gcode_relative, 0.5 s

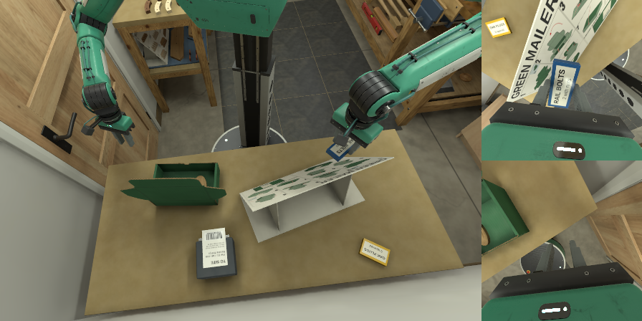R 438 -342 137, 17 0 -98, 0 -100 0, 32. L 343 397 270, -3 4 -100, -55 -83 -1, 44. Base. Camera 760 250 876, -43 -18 -89, -28 96 -6

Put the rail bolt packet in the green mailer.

T2 G91 G1 X21.2 Y-110.2 Z-34.9 A-0.6 B-0.7 C9.5 S34.4
